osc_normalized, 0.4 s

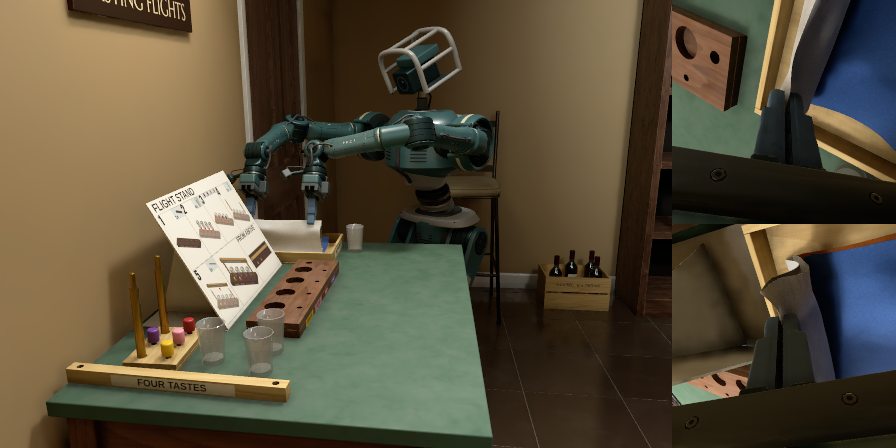R 697 -109 109, 40 29 -87, -72 -49 -50, 2. L 592 41 108, 40 28 -87, -71 -51 -49, 2. Base. Camera 1617 1198 488, -68 -70 -25, -71 70 -3

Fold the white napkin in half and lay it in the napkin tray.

[-0.101, -0.075, -0.107, 0.000, 0.000, 0.000, 0.99, -0.107, -0.074, -0.107, 0.000, 0.000, 0.000, 0.99, 0.000, 0.000, 0.000]
